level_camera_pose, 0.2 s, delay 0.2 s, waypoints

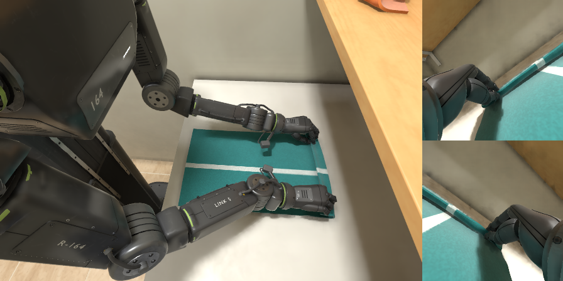R 276 567 198, 66 75 0, 75 -66 -11, 0, tips 14 32 105, 18 44 106, 4 45 106, -11 38 103, -23 40 92. L 294 567 391, 64 75 -15, -75 66 7, 0, tips 12 -32 105, 18 -43 106, 3 -45 107, -11 -39 103, -23 -40 92. Base. Camera 1390, -4 81 58, 100 5 0
R569642299566575500575434489000t500500500i500500500m500500500r500500500l500500500 L574642348564575485425566507000t500500500i500500500m500500500r500500500l500500500 B500500500

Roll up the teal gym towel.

R568641300558582501581443489000t500504497i499503499m499508499r499516501l498517501 L573641348556581486419558509000t501496497i500495499m500491499r499486501l498483502
